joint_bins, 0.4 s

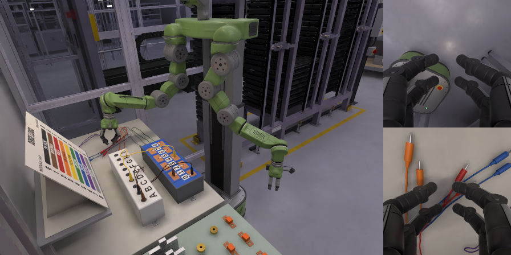R joints 7 -1 48 65 41 -122 55, 577 -255 896, 21 -4 -98, 92 -34 21, 20, tips 18 -21 147, 18 15 146, -18 16 146, -18 -15 146. L joints 105 -31 57 47 155 86 -103, 5 492 668, 0 0 -100, 89 46 0, 24, tips 18 20 146, 18 -20 147, -18 -20 147, -18 20 147. Torso joints 738. Base. Camera 925 931 1586, -55 -67 -49, -75 66 -6

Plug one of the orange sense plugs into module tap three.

126 132 126 125 126 129 129 10 128 133 128 128 128 128 128 128 128 128 128 128 125 131 126 126 127 128 132 47 128 128 128 128 128 128 128 128 128 128 128 128 128 129 129 128
